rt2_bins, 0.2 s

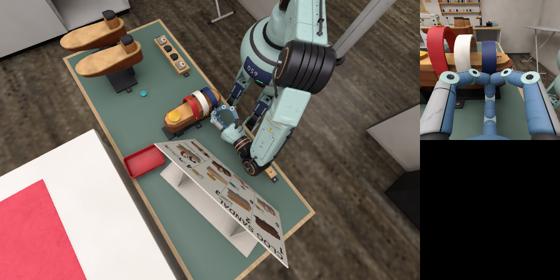R 381 0 83, -26 -96 -2, -83 24 -51, 1, tips 0 -7 133, 7 5 133, -9 5 134. Base. Camera 708 188 746, -30 -18 -94, -65 75 7

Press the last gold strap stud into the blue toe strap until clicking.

0 129 134 144 147 118 90 133 128 104 135 155 143 136 103 142 135 128 128 128
